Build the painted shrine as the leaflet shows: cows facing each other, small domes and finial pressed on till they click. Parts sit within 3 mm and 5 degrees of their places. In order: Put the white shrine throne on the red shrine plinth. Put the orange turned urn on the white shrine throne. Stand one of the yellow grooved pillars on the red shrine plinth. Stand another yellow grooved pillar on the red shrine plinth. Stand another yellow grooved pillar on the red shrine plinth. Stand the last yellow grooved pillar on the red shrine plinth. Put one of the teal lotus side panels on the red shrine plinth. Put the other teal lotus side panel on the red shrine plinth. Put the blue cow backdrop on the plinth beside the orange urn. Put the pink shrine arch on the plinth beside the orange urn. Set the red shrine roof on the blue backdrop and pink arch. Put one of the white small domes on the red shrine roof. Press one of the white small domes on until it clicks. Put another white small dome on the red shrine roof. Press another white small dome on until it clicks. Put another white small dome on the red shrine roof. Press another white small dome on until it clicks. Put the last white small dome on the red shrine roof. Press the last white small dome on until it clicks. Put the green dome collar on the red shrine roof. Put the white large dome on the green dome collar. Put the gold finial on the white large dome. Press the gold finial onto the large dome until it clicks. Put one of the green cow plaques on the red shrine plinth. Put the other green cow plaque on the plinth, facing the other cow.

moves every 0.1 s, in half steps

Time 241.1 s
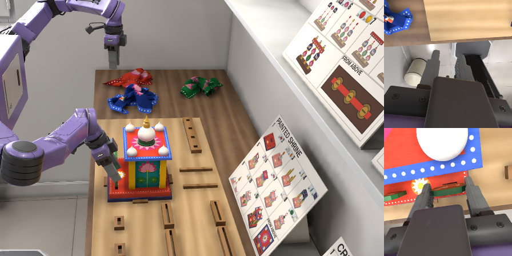C530 R454730571542591506515500401055e410666488 L437681677500600500490500401029e370636726

R502510499
R502514499
R502516499
R500520500
R500522500
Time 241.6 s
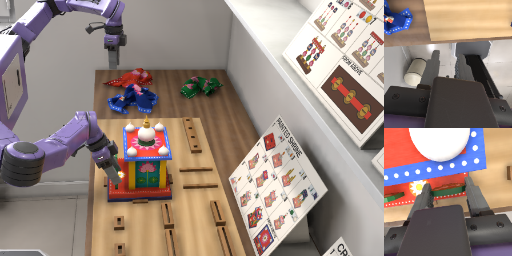C530 R454733571542591506515500401055e410666488 L437681677500600500490500401029e370636726

R500524500
R500524500
R500518500
hold
hold
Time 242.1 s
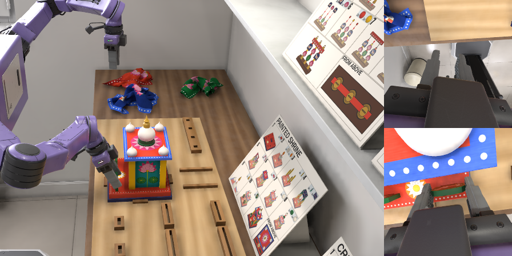C530 R454736571542591506515500401055e410668488 L437681677500600500490500401029e370636726

hold
R500502500500500500513
hold
hold
hold
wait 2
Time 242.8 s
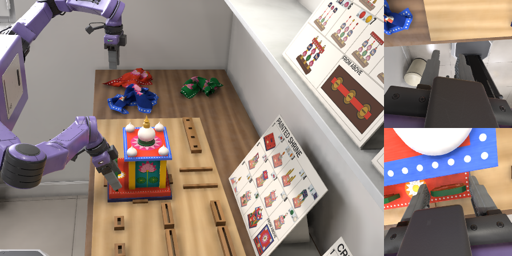C530 R454737571542591506515500401068e410668489 L437681677500600500490500401029e370636726

R500478500
R499452498e496486495
R499416492499500503500
R496394482499500507500
R494380463497498512500
